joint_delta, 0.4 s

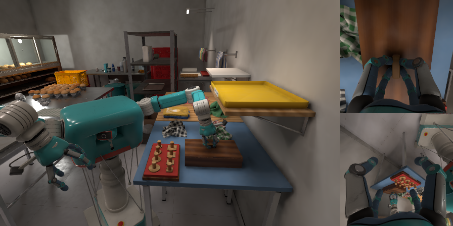R joints 130 76 -100 89 -42 80 81, 497 -239 210, 6 42 -91, -72 65 24, 100, tips 0 -57 123, 56 0 123, 0 56 123, -56 0 123. L joints 101 73 -78 95 -91 94 45, 548 363 79, 18 22 -96, 98 1 19, 19, tips 0 15 122, 17 0 122, 0 -17 122, -16 0 122. Torso joints 244. Base. Camera 1018 -268 567, -73 57 -38, 62 78 -2

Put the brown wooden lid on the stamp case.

R500500500500500500500501t500500500i500500500m500500500r500500500 L517501509496510522498485t500475483i467500475m500535473r534500474
